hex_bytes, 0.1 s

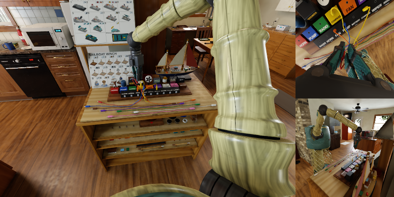R -65 410 726, 5 99 -11, 75 -11 -66, 11. Base. Head -29 39. Camera 620, 0 64 77, 100 0 0

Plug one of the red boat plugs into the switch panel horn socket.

7F975781082D7507A0FF9800800800800800
